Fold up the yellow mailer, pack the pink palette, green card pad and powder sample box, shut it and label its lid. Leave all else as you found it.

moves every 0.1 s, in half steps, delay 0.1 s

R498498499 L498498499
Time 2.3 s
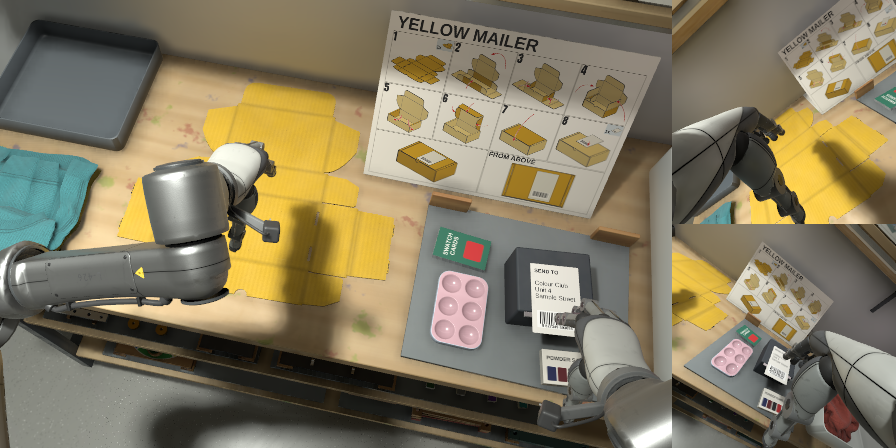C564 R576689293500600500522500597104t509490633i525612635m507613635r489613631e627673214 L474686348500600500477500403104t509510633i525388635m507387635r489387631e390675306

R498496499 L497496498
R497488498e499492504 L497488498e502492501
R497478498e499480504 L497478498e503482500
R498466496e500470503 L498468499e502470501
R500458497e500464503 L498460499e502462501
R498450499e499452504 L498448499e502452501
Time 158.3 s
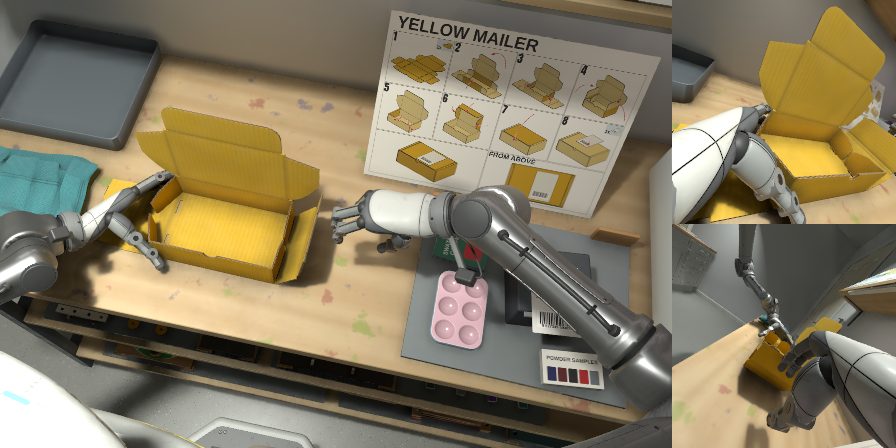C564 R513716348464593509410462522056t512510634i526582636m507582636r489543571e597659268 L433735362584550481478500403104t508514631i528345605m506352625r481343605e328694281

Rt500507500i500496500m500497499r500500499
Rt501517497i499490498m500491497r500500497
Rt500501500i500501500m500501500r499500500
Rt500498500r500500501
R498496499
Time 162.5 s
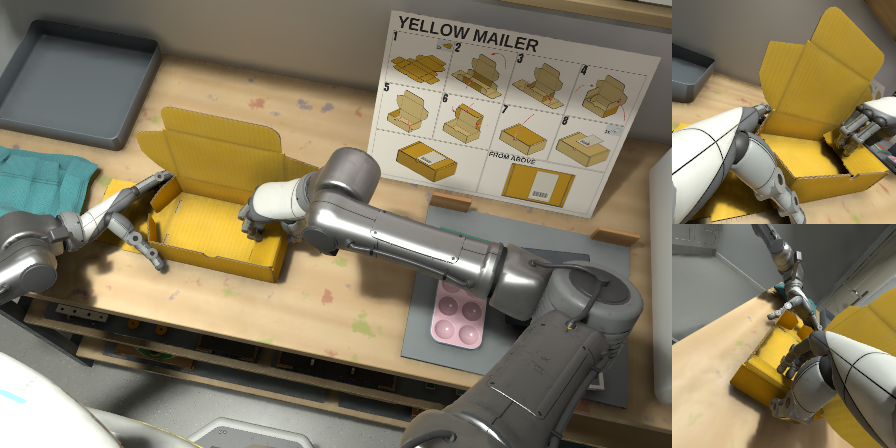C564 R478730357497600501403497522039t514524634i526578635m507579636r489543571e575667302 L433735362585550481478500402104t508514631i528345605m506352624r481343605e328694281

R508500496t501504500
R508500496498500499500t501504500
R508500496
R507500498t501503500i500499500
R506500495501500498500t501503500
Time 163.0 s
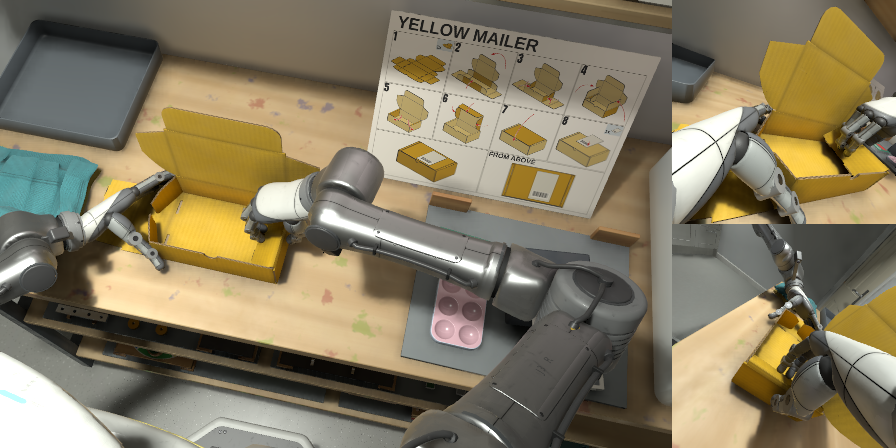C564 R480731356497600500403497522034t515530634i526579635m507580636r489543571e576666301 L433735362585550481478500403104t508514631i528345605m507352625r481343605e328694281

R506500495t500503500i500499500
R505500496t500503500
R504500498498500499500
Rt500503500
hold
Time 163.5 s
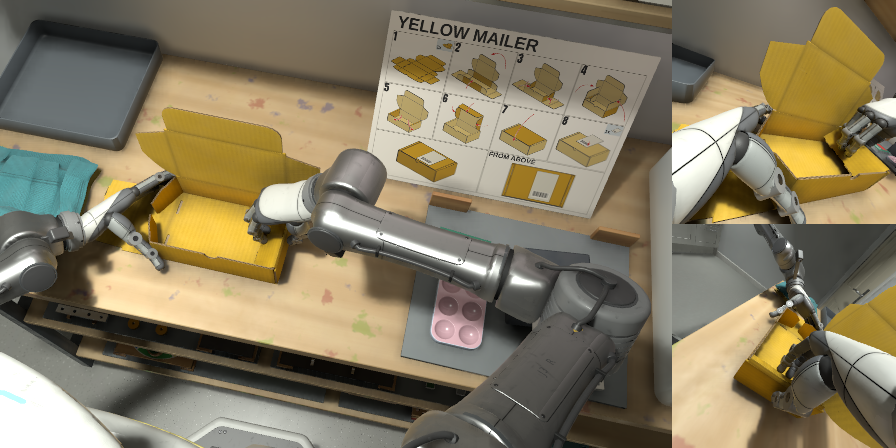C564 R481731356498600500403498522030t516534634i526579636m507580636r489543571e576666301 L433735362585550481478500403104t508514631i528345605m507352625r481343605e328694281

R500498497501500498500t500499500m500498499
Rt500505498i499495499m500495498r500500499
Rt500506498r500500497
Rt500506498m500496499
Rt500506499r500500497
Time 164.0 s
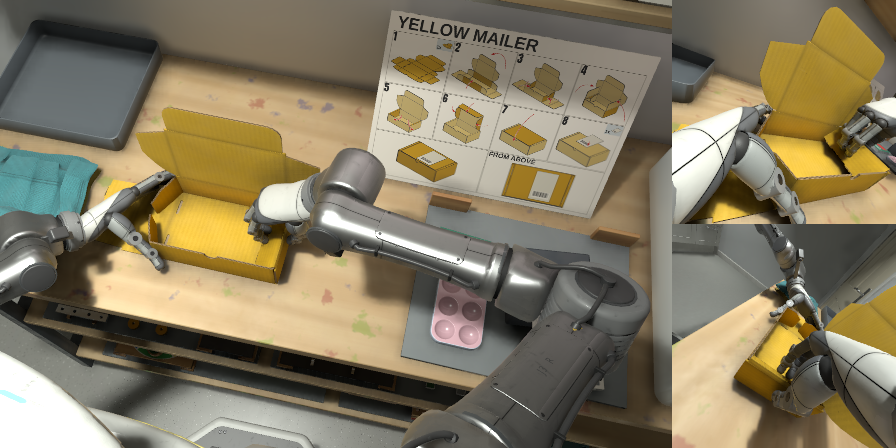C564 R481731356499600500403499522026t516535634i525577635m507577635r489544569e576666301 L433735362584550481478500403104t508514631i528345605m507352625r481343605e328694281

Rt500507498i500496499m500497500r500501498
Rt500508498r500501498
Rt500509497i500495499m500496499
Rt500510497m500496499r500500499
Rt500510497i499495500m500495499r500500499
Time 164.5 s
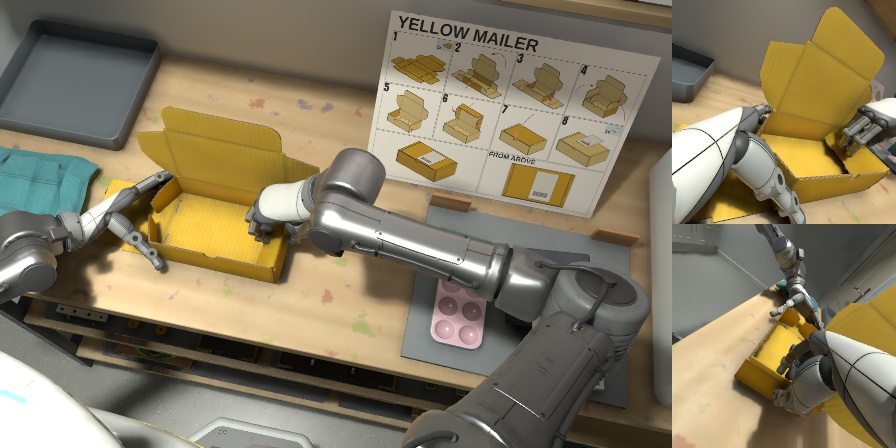C564 R481731356499600500403499522023t516537633i526575635m507576635r489544566e576666301 L433735362584550480478500403104t508514631i528345605m507352625r481343605e328694282

Rt500511496i499495499r500500498
Rt500512496i499494499m500496499
Rt500513496m499496499
Rt500514496i500495499m499496499r500501499
Rt500515495i500494499m500496499
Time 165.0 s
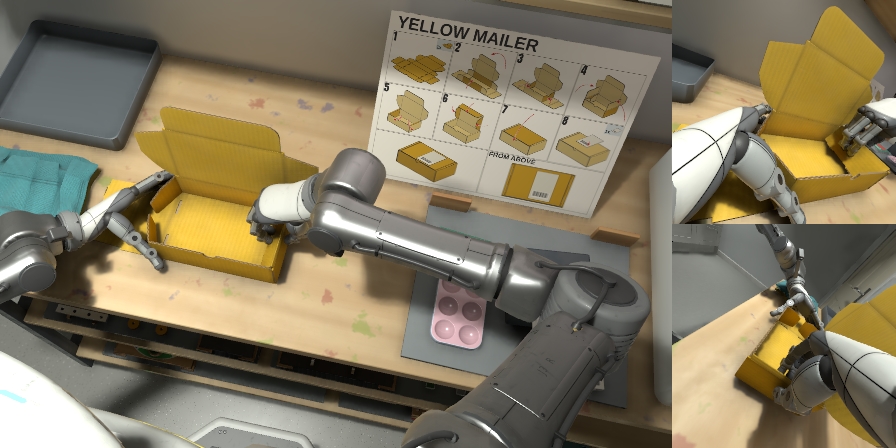C564 R481731356499600500403499522016t517540633i525572635m507572634r489545564e576666301 L433735362585550480477500403104t508514631i528345605m506352625r481343605e328693282

Rt500516495i500494499m500495499r500501499
Rt500517494i499493499m500494499r500500499
Rt500518493i499492498m500494498
Rt500520492i499491497m500493497
Rt500522491i499491497m500492497
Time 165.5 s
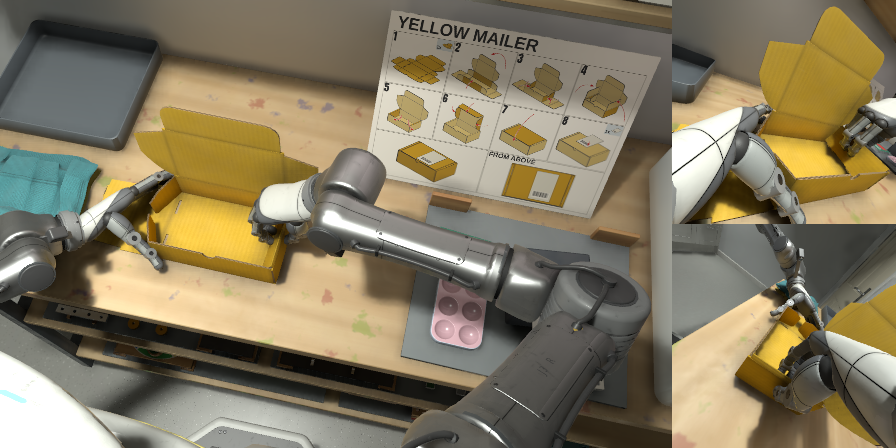C564 R481731356499600500403499522013t517541633i525570635m507570634r489545563e576666301 L433735362585550480477500403104t508514631i528345605m506352625r481343605e328693282

Rt500523491i499491497
Rt500524490i499490497
Rt500524489m499492497
Rt500525489i498489497m499491497
Rt500526488
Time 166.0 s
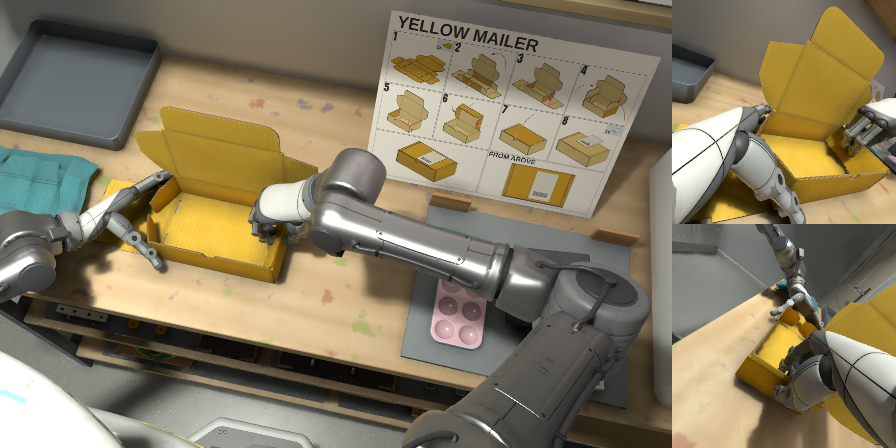C564 R481731356499600500403499522011t517542633i526569635m507569634r489545563e576666301 L433735362585550480477500403104t508514631i528345605m506352625r481343605e328693282

R497496498t500527488i498488496m500490496
Rt500528487
Rt500529486i499487495m500489495r500500499
Rt500530485m499489495
Rt500530485
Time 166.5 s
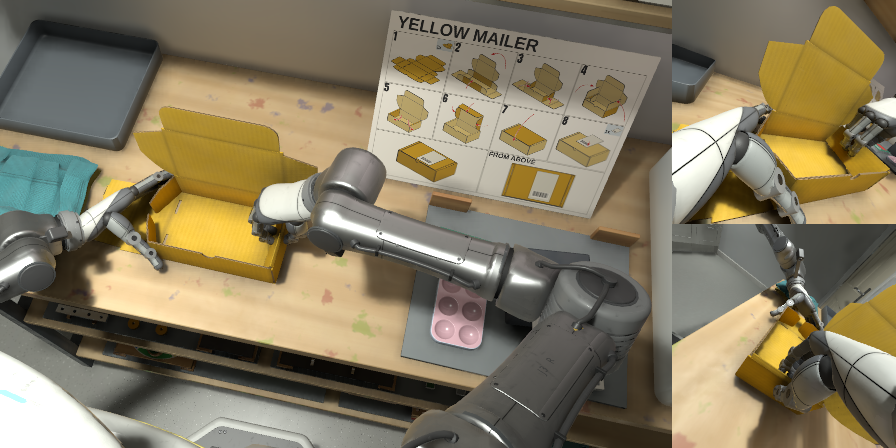C564 R481731356499600500403499522011t517542633i525569635m507569634r489545563e576666301 L433735362585550480477500403104t508514631i528345605m506352625r481343605e328693282

Rt500531484i498486495m499488495r500501499
Rt500532483 L504500498
Rt500533483i498485495m499487494
Rt500533483
Rt500534482i497484495m499486494
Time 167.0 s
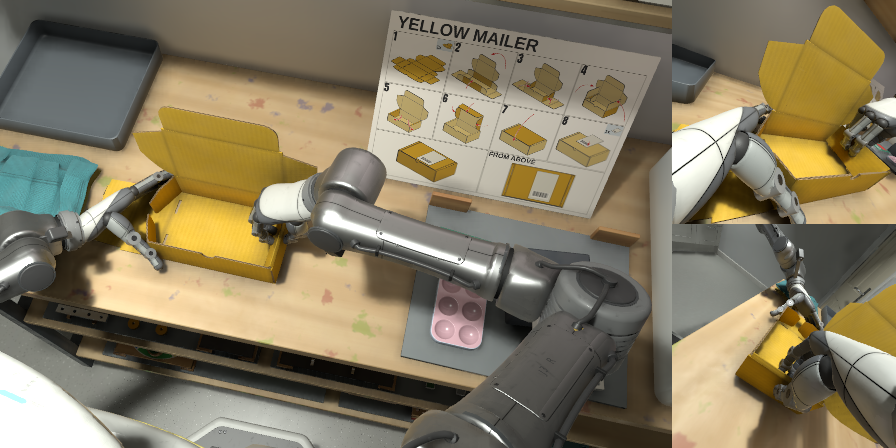C564 R481731356499600500403499522010t517543633i526569635m506569634r489546561e576666301 L433735362585550481477500403104t508515631i528345605m506352625r481343605e328693282

R497500498t500532483i497485495m500487494r499500499
R498504499t499531484i498486495m500488495
R498508499t499530485
R498508496498500499500t499529485i498487495m499489495
R498512496t498528486
R498516496t498528486m499489496
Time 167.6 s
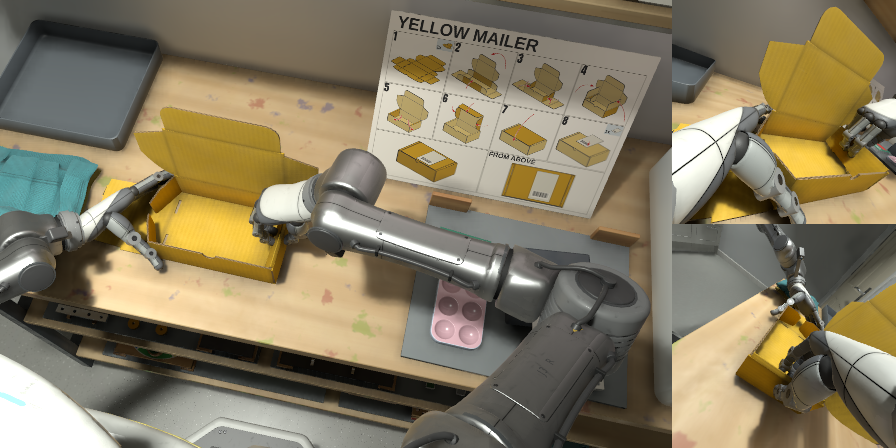C564 R482731356500600500403500522010t517543632i525568634m507569634r488546560e576666301 L433735362585550481478500403104t508514631i528345605m506352625r481343605e328693282

R501518496t498528487i499488496m500490496
R501522496t503528487i498487496m500488495
R501526496t503528487
R501530496500504497500t503527487
R501532496500508497500t503527487m499489496
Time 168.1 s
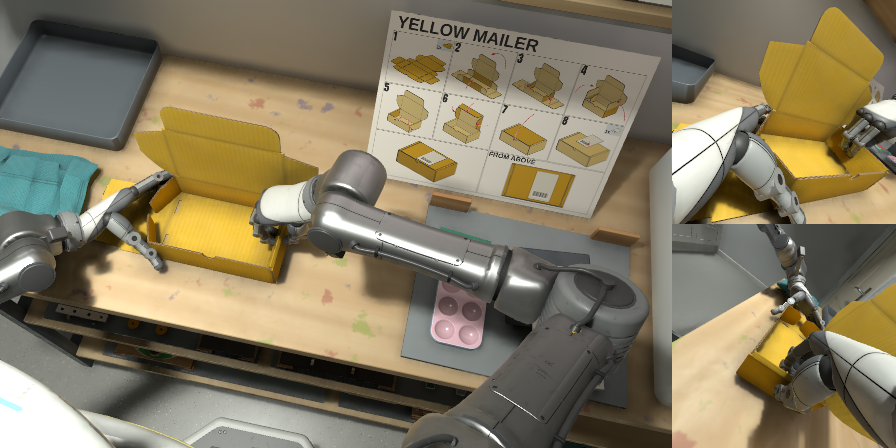C564 R482732356500600501403499523008t517543632i525567634m507567633r488546560e576667301 L433735362585550481477500403104t508514631i528345605m506352624r481343605e328693282

R501532496498510499500t503527487
R501532496498510499500t503527487i499490497m499491497
R501536496498512499500t503527487
R501534496498510499500t503527488
Rt503527487
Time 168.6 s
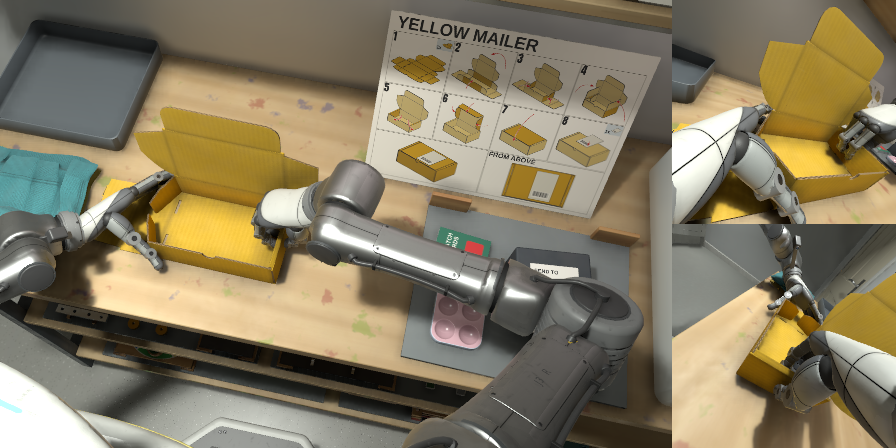C564 R482734356500600501405499531007t517543632i525565633m507566632r488547560e575670299 L433735362585550481477500403104t508514631i528345605m506352624r481343605e328693282

Rt503527487
Rt503528487
Rt503528487
R502528497t502525489i499493498m500493498
R502532497t502523490i499494498m500494498
R502536497t502521491i499495498m499495499
R502538497t502520492i499495499
R504540495t502520492i499496499m499496500
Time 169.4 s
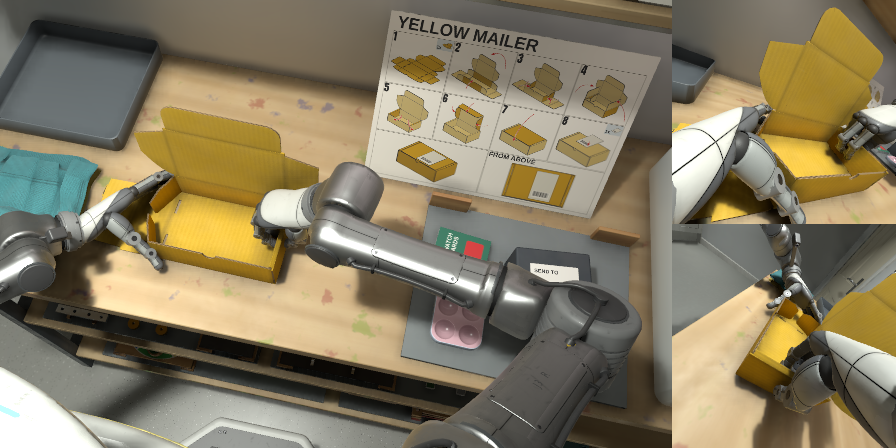C564 R481735356500600502405499531007t517542632i525564633m506566632r488547559e575671298 L433735362585550481477500403104t508514631i528345605m506352624r481343605e328693282

R504542495t502520492
R504544495t502520492i499497499
Rt502520493
R505542494t502520493
Rt502520493
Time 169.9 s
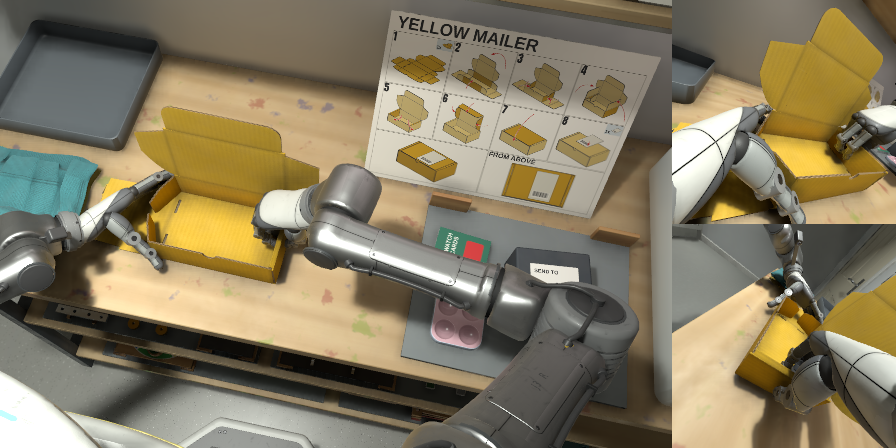C564 R481735357501600504405500531007t517540633i524562633m506564632r488547558e574672298 L433735362585550481477500403104t508514631i528345605m506351624r481343605e328693282

Rt502520493i500499500m500499500
Rt502520493
Rt502521493
Rt503527488i500496498m500496498
Rt505539479i499490496m500490495
Rt505539479i499490496m500490495
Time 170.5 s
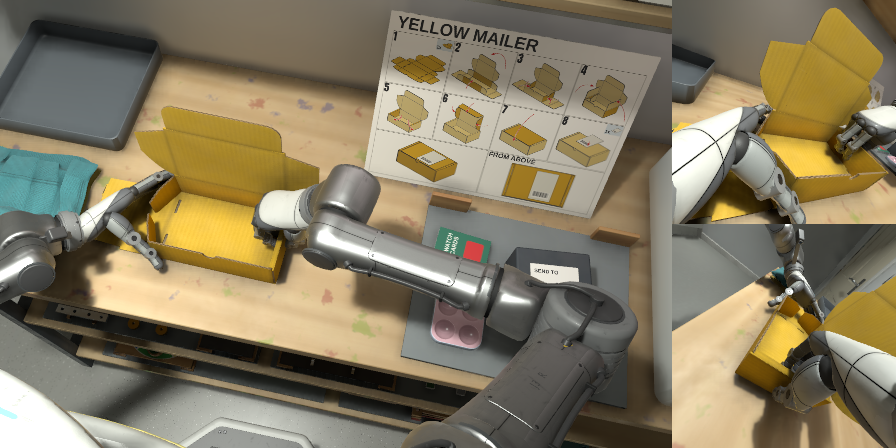C564 R481736357502600504405500531006t517540633i524561632m506563632r488547558e574672298 L433735362585550481477500403104t508514631i528345605m506351624r481343605e328693282

Rt505541478i498489496m500489495
R506538492t505540478
Rt505540478
Rt505540478
Rt505540478
Rt505540478
Rt505540478
Rt505540478
R506540492t505540478
R506542492t505540478
R506544492t505540478
R505546494t505540478
R505548494t505540478
R505550494t505540478
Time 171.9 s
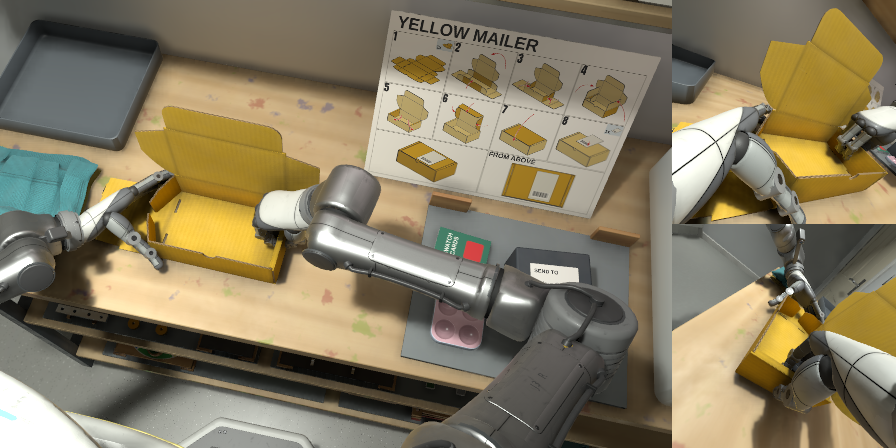C564 R481736357502600505405500530004t517541633i524560632m507561632r488547558e574672298 L433735362584550481477500403104t508513632i528345605m506351624r481343605e328693282

R505552494t505541478
Rt505541478
Rt505541478
Rt505541478
Rt505541478
Ri500510500m500508499
Ri499508500m500509499
Ri498508499m500509498
Ri499506500m500505500
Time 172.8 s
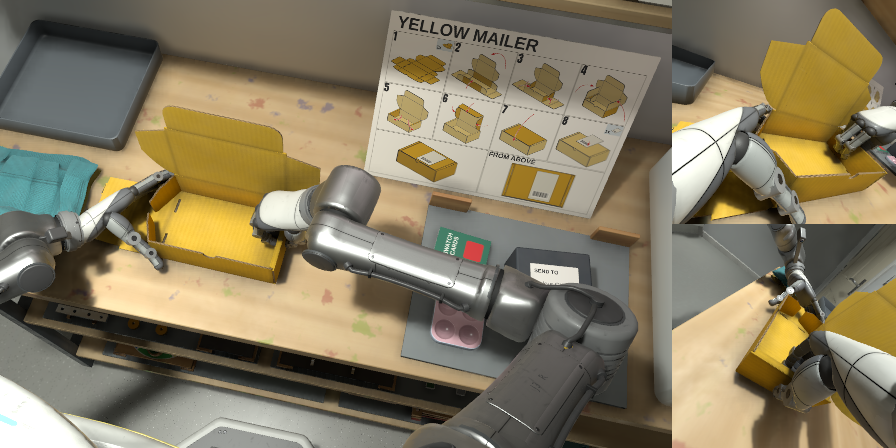C564 R482736357503600505405501530011t517542633i522567632m507569630r488547559e574672298 L433735362584550481477500403104t508513632i528345605m507351624r481343605e328693282

Ri501502501m500499501
hold
hold
hold
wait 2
R502544494488502506500t505527488m500499500r500500501
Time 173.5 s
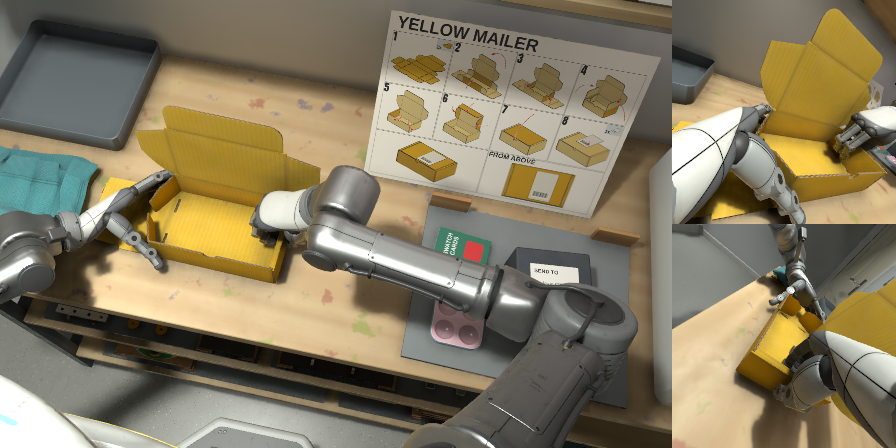C564 R482736357503600506405501530011t517542633i523569633m507568631r488547559e574672298 L433735362584550481477500403104t508513632i528345605m507351624r481343605e328693282

R502536494488500506500t501507498m500499500
R499528494488498506500t500501500i500499500
R501520496489496504500t500501500i500498500m500499500r500500501
R502510494492496504500i500498500m500498500r500500501
R504502495494496505500i500498500m500498500
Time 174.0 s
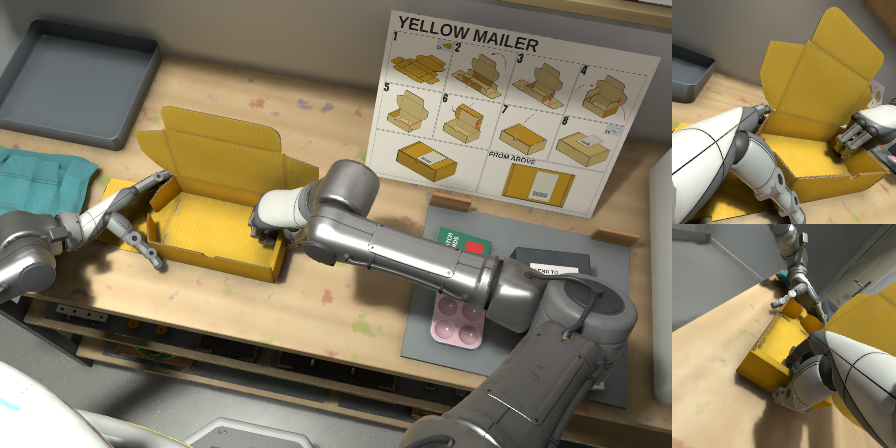C564 R481736357502600502403501526013t516538634i523568633m507567631r488547558e574670300 L433735362585550481478500403104t508514631i528345605m507352624r481343605e328694282

R502494494495494504500t501505499i500497500m500498500
R501488496496494502500m500497500r500500501
R501482496497492500500t501506498i500497500
R500480497499492502500t501507497i500498499m500497499
R500486497t502508497i500498499
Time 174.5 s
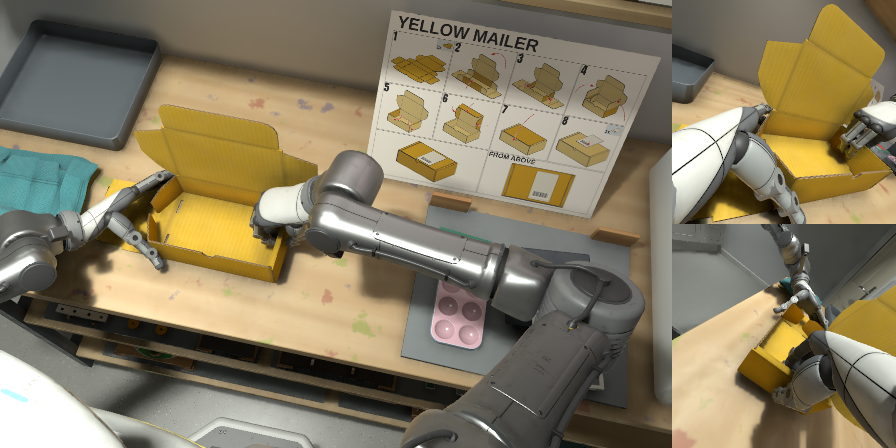C564 R481733356501600500402501520010t517538634i523565633m507564631r488547559e575667302 L433735362584550480477500403104t508514631i528345605m507352625r481343605e328693282

Rt502509497i500498499m500497499
hold
Rt502510497
Rt502511497m499498499
R500502497i500499500m499499499
R501512498t502507497i500504500m500503499
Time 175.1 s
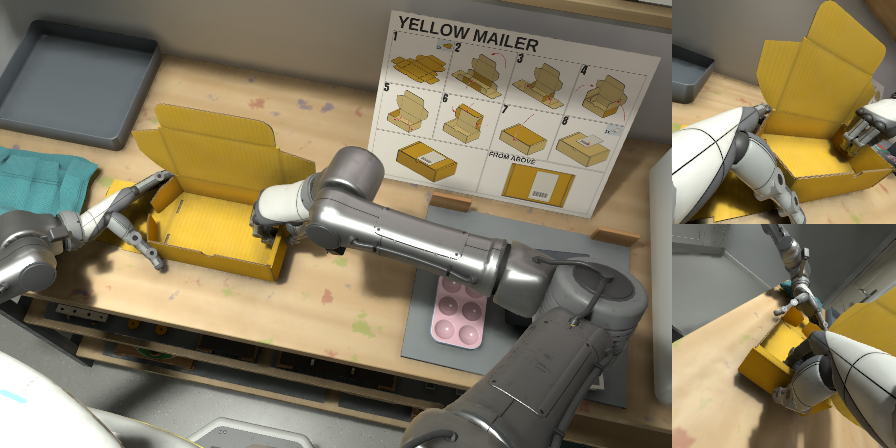C564 R481732356500600500402500519009t517539634i523564632m507563631r488547559e575665302 L433735362584550480477500403104t508514631i528345605m507352625r481343605e328693282

R501520498t500501497i500510501m500510500r500499502
Rt499494498i501514502m500513503r500499505
Rt498489499i502511502m500514504r501497510
R500496497t498488501m500511504r501498509
R501494498i501502501m500505502
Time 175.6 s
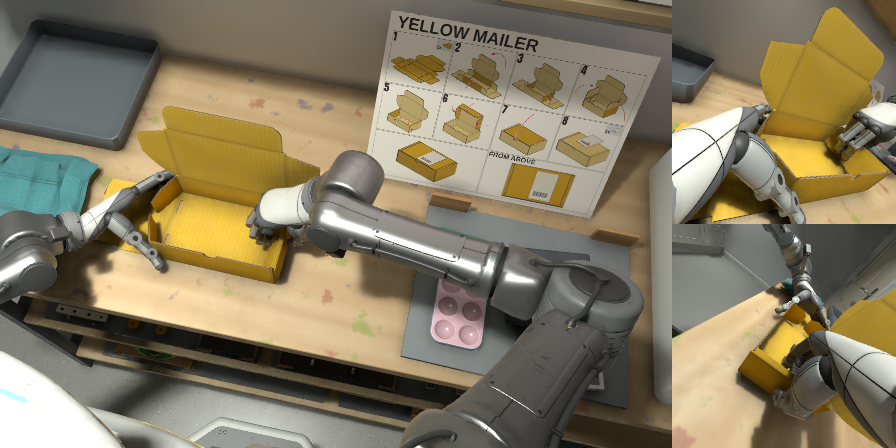C564 R481734356500600500402500519032t516531632i525579635m507579634r489544566e575667302 L433735362584550481478500403104t508514631i528345605m507352625r481343605e328694282

R501494498t499495502m500498501r500500503
R501494498m500495500r500500503
R501492498m500495500r500500501
R502492497i500499500
Ri500499500
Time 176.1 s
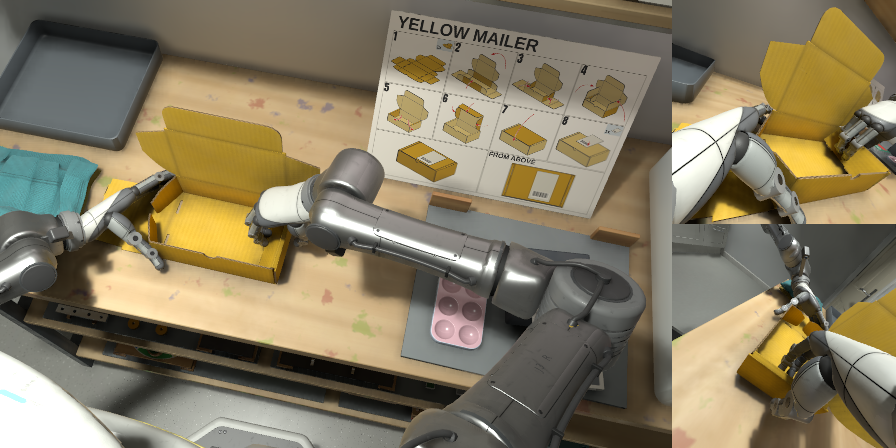C564 R481733356500600500402500519039t514524634i526580635m507579636r489544572e575666302 L433735362585550481478500403104t508514631i528345605m507352625r481343605e328694282

Ri500498500m500498499
Ri500498500
Ri500498500m500497499
Rt500502500i500498500m500499500
R500500497500502500500t501505500i500499500
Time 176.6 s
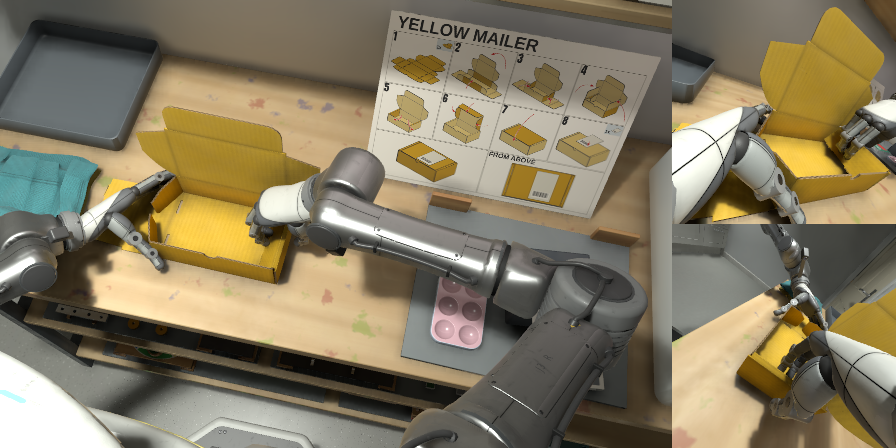C564 R481733356500600500402500519038t514524634i526578635m507577635r489544571e575666302 L433735362585550481478500403104t508514631i528345605m507352625r481343605e328694282

R500502497500506500500t501505500
R502504497500506500500t501505500
R502504497501506498500t500502500
R502504497501506498500t500506498i500496499m500496499r500500499
R501504496500508500500t500505498r500500498
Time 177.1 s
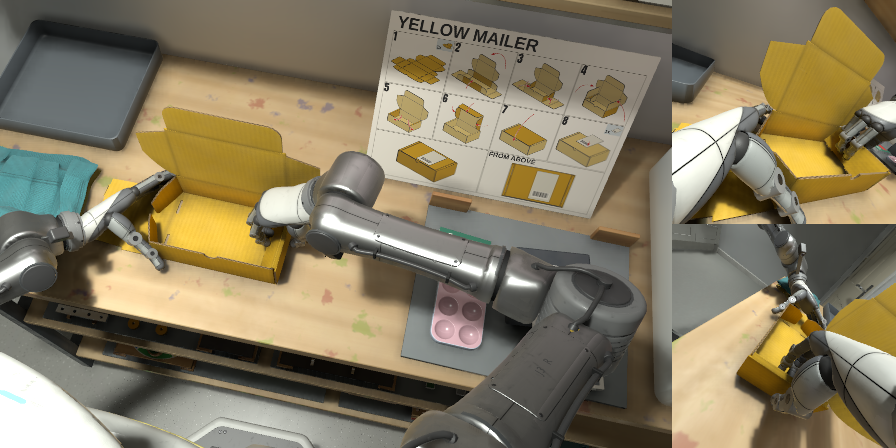C564 R482733356501600500403500524031t515530634i526578635m507577635r489544571e575667301 L433735362585550481478500403104t508514631i528345605m507352625r481343605e328694282

R501510496500508500500t500505499i500496500m500496499r500500498
R500514497500508500500t500502500r500500498
R502518497t499501500
R504520495t500503500i500498500m500497500
R505524496t500505499i499497499
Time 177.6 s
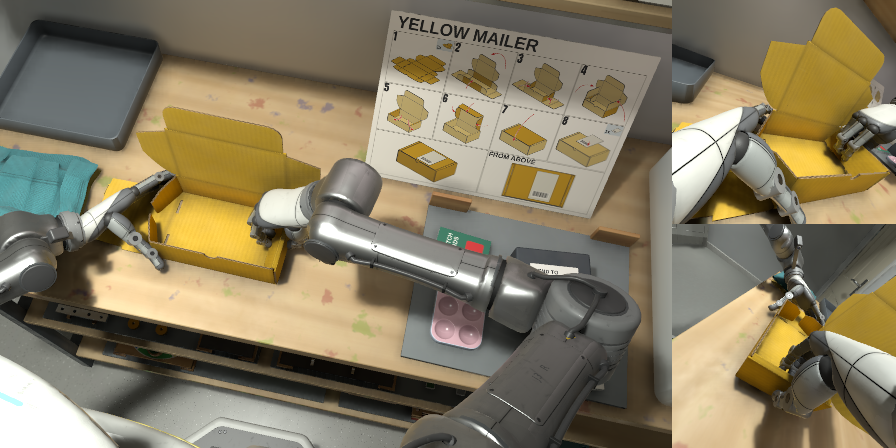C564 R481735356501600501404500529022t516535633i526573635m507573634r489545566e575670299 L433735362585550481478500403104t508514631i528345605m507352625r481343605e328694282

R505526496t500507498i499497499m500496499r500499502
R506526495t500508498i500496499m500496499
Rt500509497m500496499r500499503
R508522493496502502500t501511497i500497499m500496499r500499503
R508522493t501512497i499497499m500496499r500499503
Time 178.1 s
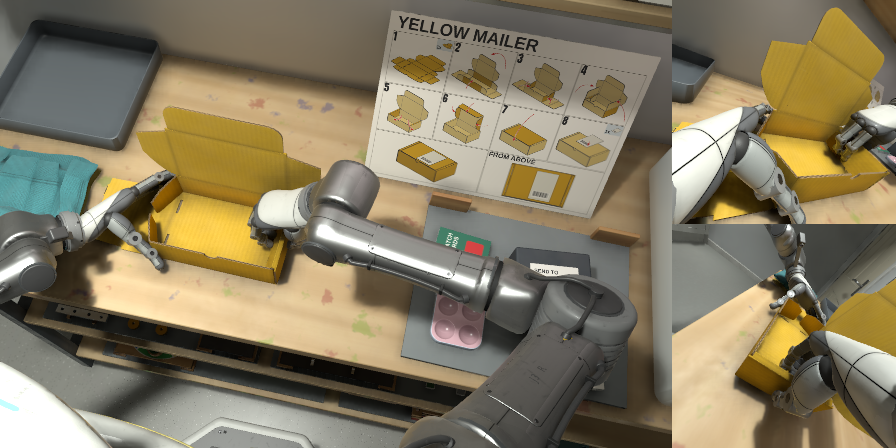C564 R481736356502600502404501528019t516535633i525569634m507570634r489546563e574671299 L433735362584550480477500403104t508513632i528345605m508352624r481343605e328694282

Rt501513496i499497499
Rt501514496i499496499m499496499r500498502
Rt501515496m499495499
Rt501516495i500496499
Rt501517494i500496499m500495498r501498501
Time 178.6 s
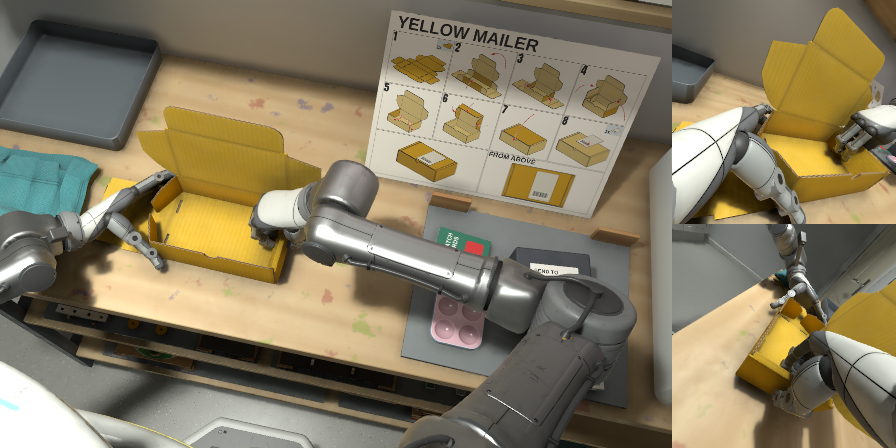C564 R481736356502600502404502528016t516535633i525567634m506567634r489547562e574671300 L433735362584550481478500403104t508513632i528345605m508352624r481343605e328694282

Rt501518494
R506522495t501519494i499496499m500495498r500498501
Rt502520493r500498501
Rt502521493i499496499m500495498r500498500
Rt502522492i500496499r500499500 Lt501493503
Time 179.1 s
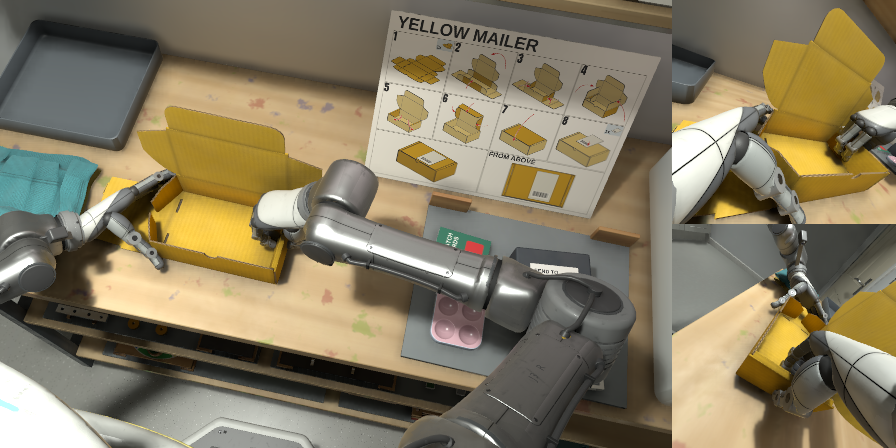C564 R481736356503600501404502528013t516536633i524565633m507566633r489547562e574670300 L433735362585550481478500403104t508513632i528345605m508352624r481343605e328694282

Rt502523492i500496499m500495498
R506522495t502524491i500495499r500499499 Lt501494502
Rt502524491m499495498 Lm499506504
Rt502524491
Rt502524491i499497498
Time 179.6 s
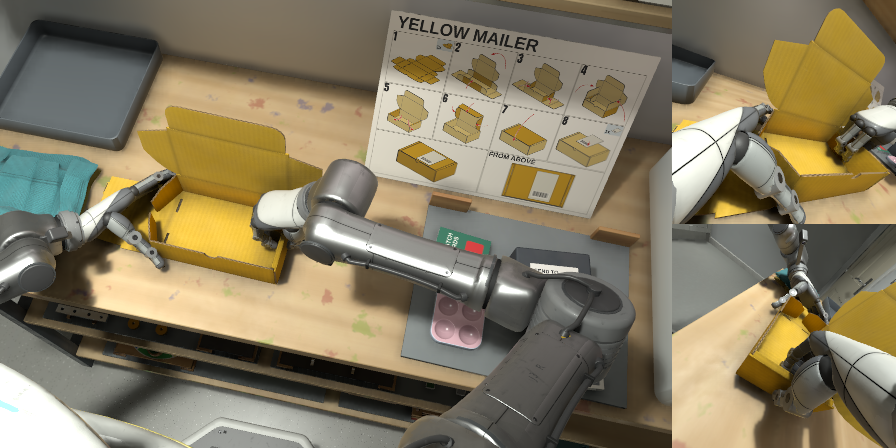C564 R481736356503600501404503527011t516536633i525563633m506563632r488548562e574670300 L433735362584550481478500403104t509511632i528345605m508352624r481343605e328694282

Rt502524491
Rt502524491
Rt502524491
Rt502524491
R506524495t503530487i500494498m500494496
Rt504532486i499493498m500493496
Rt504533485
Rt504532486
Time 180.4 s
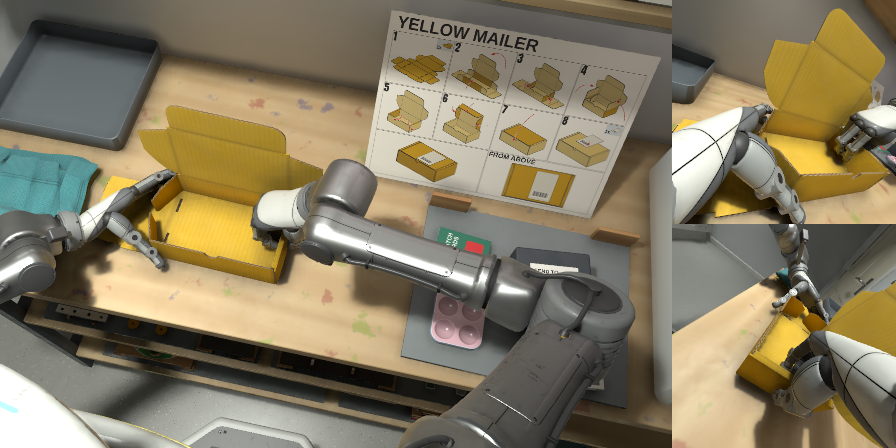C564 R481736356504600501404503527008t516536633i524560632m506561631r488548561e574670300 L433735362584550481477500403104t509511632i528345605m509351624r481343605e328693282

Rt504532485
Rt504532485
Rt504532485i500496498
Rt503532485
Rt503532485
Rt503532485
Rt503532485
Rt503530487i500497499m500497499
R504526495496504505500t503527489i500499499m500498499
R504526495494504501500t502525490m500499500
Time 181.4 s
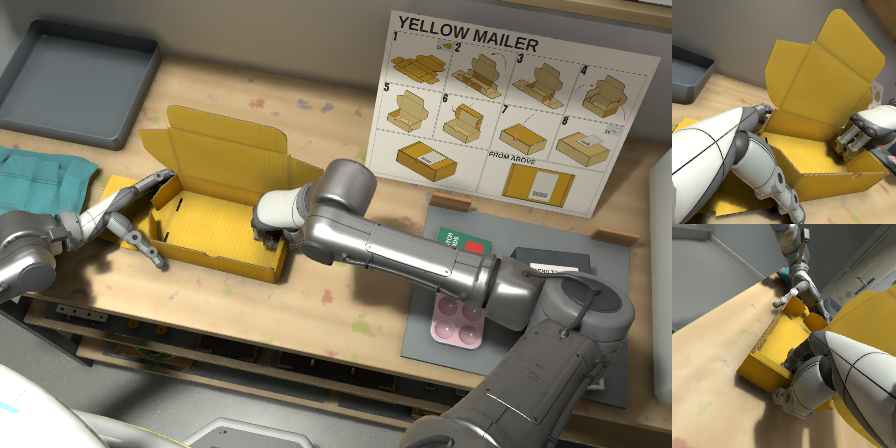C564 R481736356504600502404504527007t516537633i524559632m506560631r488548561e573670301 L433735362584550481477500403104t509511633i528345605m509351624r481343605e328693282

R504526495493504500500t502524491i499500500
R504526495493504500500t502523491m500500501
R504526495496502499500t502522492
R504526495496502499500t502521492i501500500
R501526496494502498500t502521492m500500499e492504504
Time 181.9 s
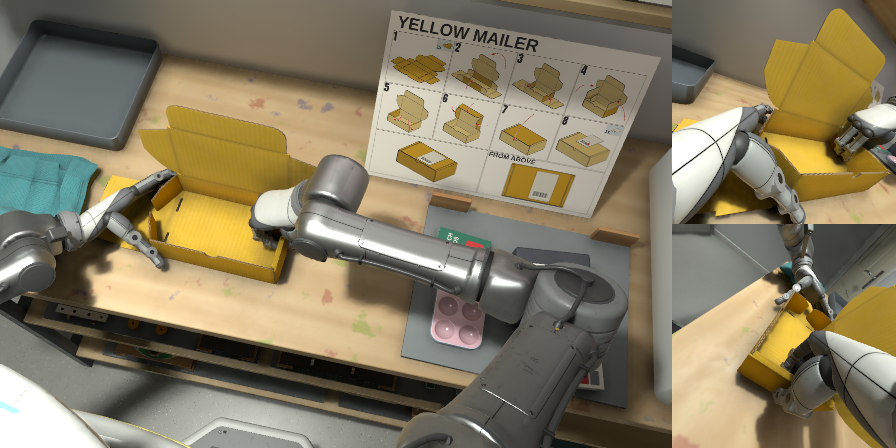C564 R481736356510599500404510527007t517537632i523561632m506561632r489548560e572670303 L433735362584550481477500403104t509511633i528345605m509351624r481343605e328693282

R501526496494502498500t502520493e492504504
Rt502520493e496506499
Rt502520493r500500501
Rt502520492i499500500
Rt502520492
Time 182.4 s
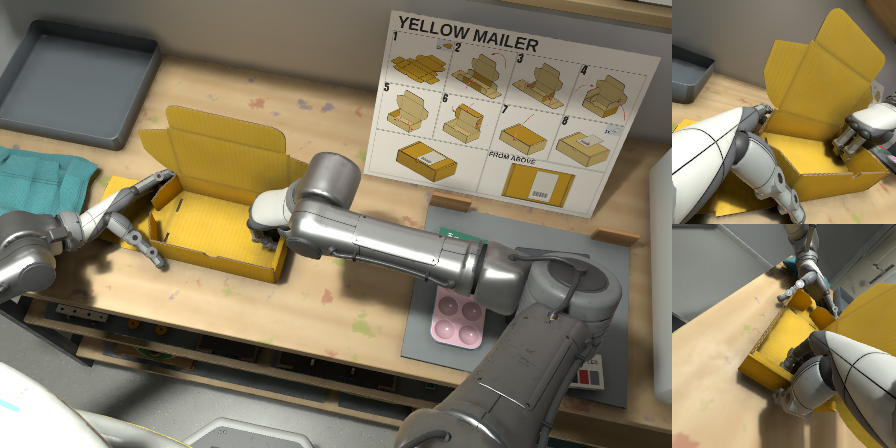C564 R481737356514599498405514526008t516537633i525561632m506561631r489547558e570668305 L433735362584550481477500403104t509511632i528345605m508351624r481343605e328693282

R504518495t501517494i500502501m500501501
R505510494497504510500t501513496i501503501m500503502
R506502495500506517500t500510497i501504501m500504502
R508496493503508522500t500509498i500504501m500503501
R509494494507510528500t500508499
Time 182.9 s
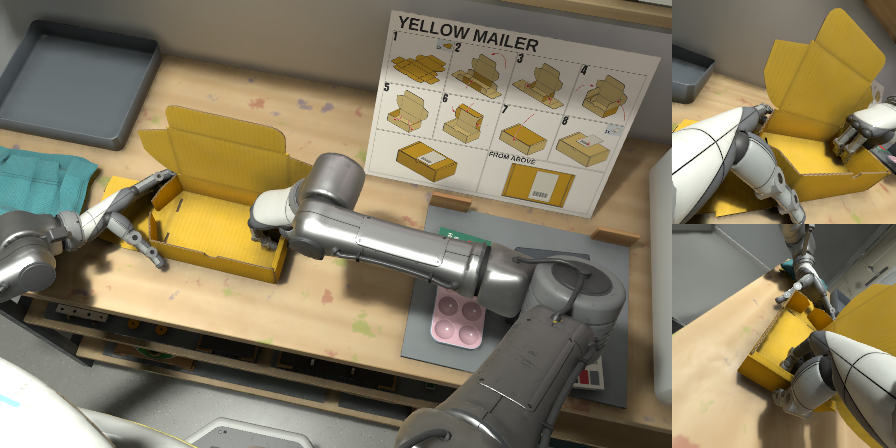C564 R481737356510599498404510527013t516536633i525565633m506565633r489547559e572669304 L433735362585550481477500403104t509511632i528345605m509352624r481343605e328693282

R509492494509512532500t501508498i500502500m500501500
R508492493511512536500t501508498i500501501
R508494493512512537500t501508498
R506494495512512531500t501507498
R504496498506508519500t501509498i500499500m500496500
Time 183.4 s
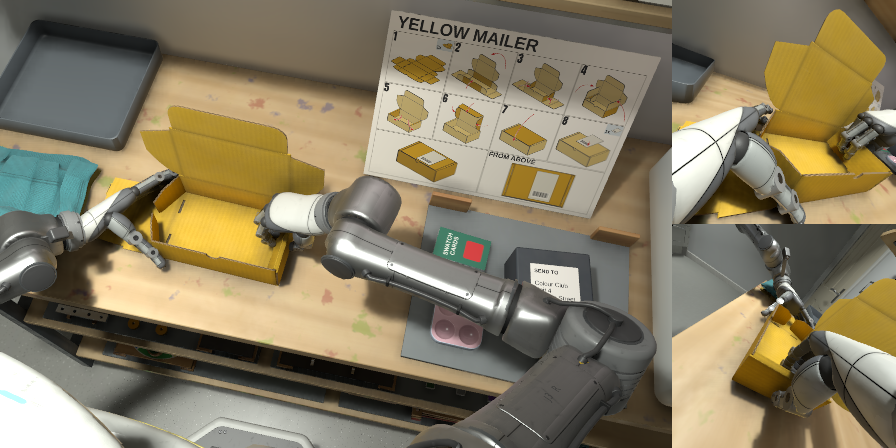C564 R482735356484599507408483535019t516533634i525568635m506569634r489548560e579673290 L433735362584550480477500403104t509511633i528345605m507353625r481343605e328693282

Rm500496499
hold
Rt502509498i500499500m500496499
R500502497t502513496i500497499m500495498r500499501
R500506497t503519494i500495498m500492497
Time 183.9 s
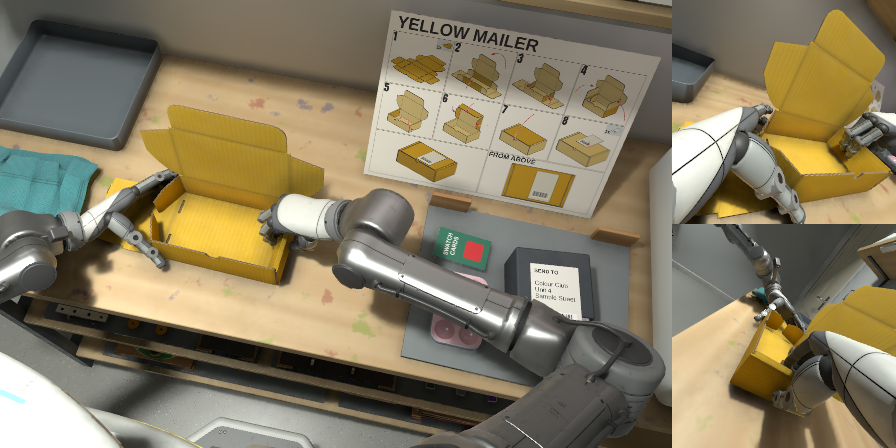C564 R482734356477597510411475537018t516534634i525567635m507568634r489547560e581675286 L433735362584550480477500403104t509511633i528345605m507353626r481343605e328693282

R500510497t503520493i500495498
R498512499t503521493i500496499
R498516499t503521493r500500499
R497520500t503521493
R497524500t503521493
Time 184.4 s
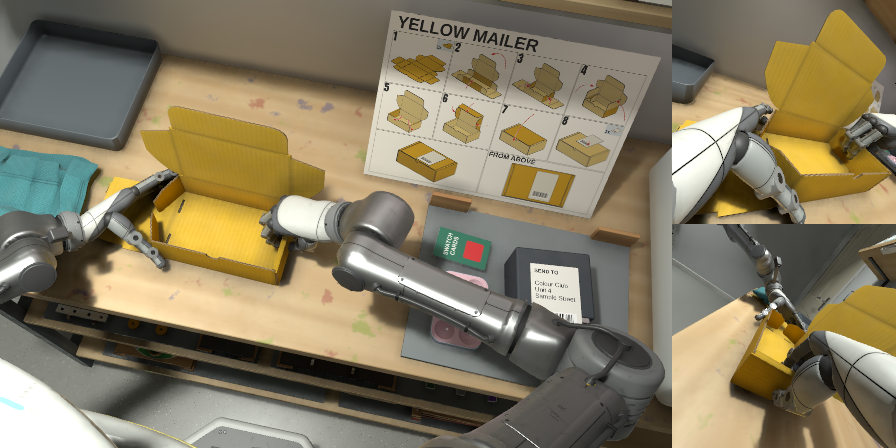C564 R482735356477597511411475537010t516535634i525561633m507562632r488548561e580676285 L433735362585550481477500403104t509511633i528345605m508353625r481343605e328693282

R497526500t502520493
R497530500t502520493
Rt502520493
Rt502520494
Rt502520494
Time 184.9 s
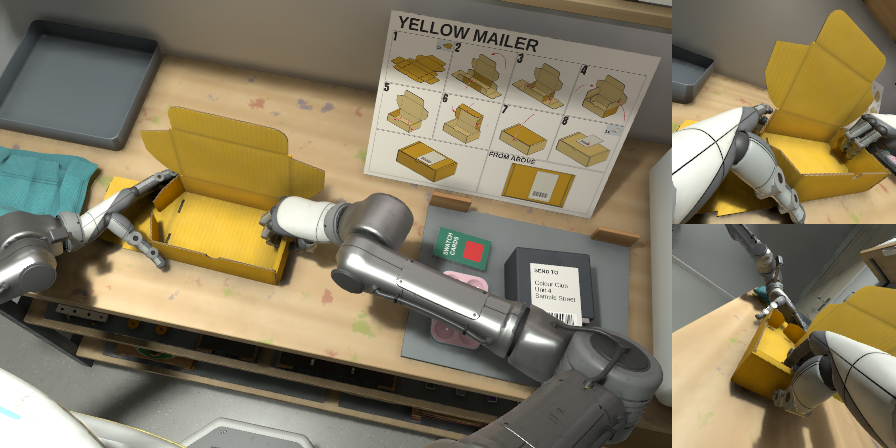C564 R482735356478597513410475536010t516535634i525560633m507562632r488548561e580676285 L433735362584550481477500403104t509510633i528345605m508352625r481343605e328693282

Rt502520494
R498530499t503526490i499497499m499496498
R498532499t504532487i499494498m499492497
R500534500t504533486
R501536498t504533486i499495498
Rt504532486m500493496
R501538498492502504500t504532486
R501540498t504532486
R501542498t504532486
